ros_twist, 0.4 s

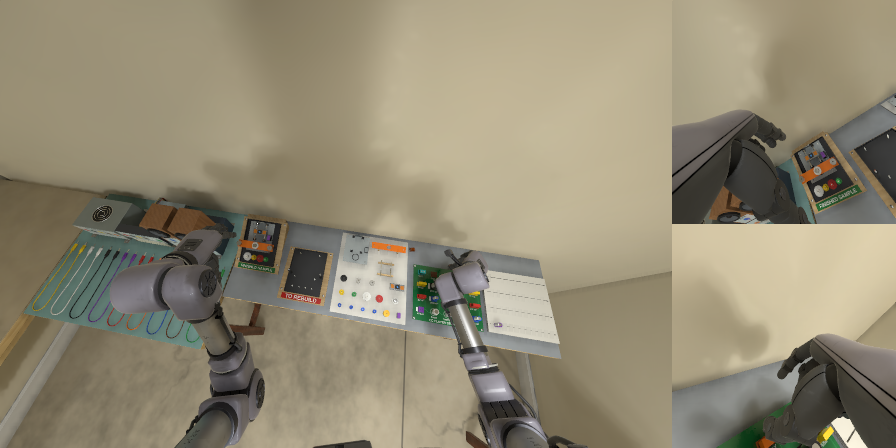R 407 -477 125, 18 3 -98, 38 -92 5, 31, tips 15 15 124, 23 78 126, 5 43 74, -11 40 66, -27 37 59. L 428 265 374, 6 6 -100, -99 15 -5, 96, tips 15 12 123, 26 -105 124, 5 -106 125, -16 -106 122, -40 -102 103. Base. Head -6 64. Camera 221 -6 930, 43 -4 -90, -10 -100 0

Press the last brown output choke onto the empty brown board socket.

right_twist: {linear: {x: 0.068, y: 0.082, z: -0.003}, angular: {x: 0.29, y: -0.11, z: 0.60}}
right_gripper: {position: 0.018}
right_thumb: {thumb_x: 0.000, thumb_y: 0.006, thumb_z: 0.000}
right_index: {index_x: -0.001, index_y: -0.017, index_z: 0.000}
right_middle: {middle_x: 0.000, middle_y: 0.000, middle_z: 0.000}
right_ring: {ring_x: 0.000, ring_y: 0.000, ring_z: 0.000}
right_little: {little_x: 0.000, little_y: 0.000, little_z: 0.000}
left_twist: {linear: {x: 0.000, y: 0.000, z: 0.000}, angular: {x: 0.00, y: 0.00, z: 0.00}}
left_gripper: {position: 0.096}
left_thumb: {thumb_x: 0.000, thumb_y: 0.000, thumb_z: 0.000}
left_index: {index_x: 0.000, index_y: 0.000, index_z: 0.000}
left_middle: {middle_x: 0.000, middle_y: 0.000, middle_z: 0.000}
left_ring: {ring_x: 0.000, ring_y: 0.000, ring_z: 0.000}
left_little: {little_x: 0.000, little_y: 0.000, little_z: 0.000}
cmd_vel: {linear: {x: 0.000, y: 0.000}, angular: {z: 0.000}}
head: {pan: 0.00, tilt: 0.00}
